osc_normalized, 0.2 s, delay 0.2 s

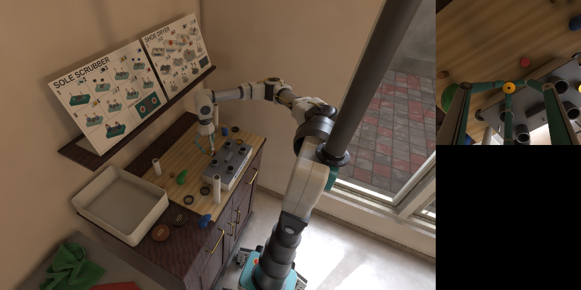R 502 -224 100, -4 -1 -100, -90 -44 4, 22, tips 0 -16 198, 15 9 199, -16 9 199. Base. Camera 44 551 1019, 33 -64 -69, -89 -46 0

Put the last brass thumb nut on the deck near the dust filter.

[-0.080, 0.084, 0.073, 0.001, -0.015, 0.337, 0.91, 0.000, 0.000, 0.000, 0.000, 0.000, 0.000, 0.000, 0.000, 0.000, 0.000, 0.000, 0.000]
